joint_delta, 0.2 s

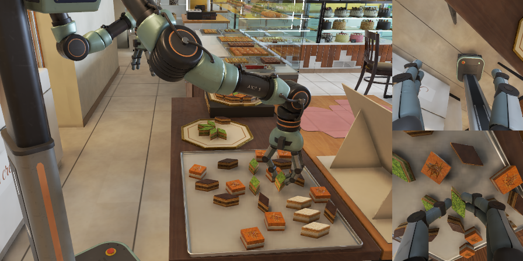R joints 8 40 57 42 -73 52, 399 -573 57, 0 0 -100, 29 -96 0, 19, tips 0 -18 144, 12 14 145, -12 21 146. L joints 7 -4 108 -5 -115 89, 437 218 202, 0 0 -100, 0 -100 0, 126, tips 0 75 145, 12 -74 147, -12 -74 147. Torso joints 945. Base. Camera -287 -1034 546, 58 71 -41, 78 -63 1

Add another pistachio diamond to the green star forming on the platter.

R462502598497462568485t500505498i500499500m500491498 L500501499501500500500 B500500500
